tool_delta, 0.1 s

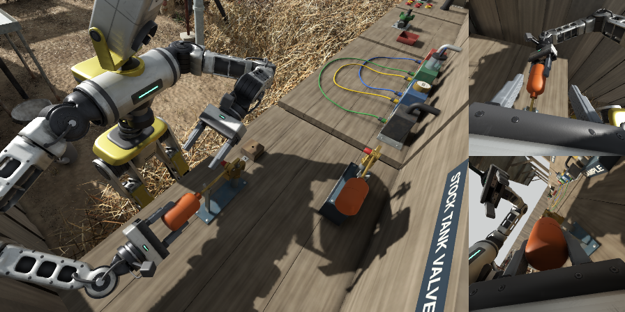R -109 582 280, 64 0 77, 56 69 -46, 55. L -51 446 379, -54 53 -66, -77 0 64, 79. Base. Camera 731, 6 76 65, 100 -8 0

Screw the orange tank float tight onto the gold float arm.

R500500502500500541497 L500500500 B500500500
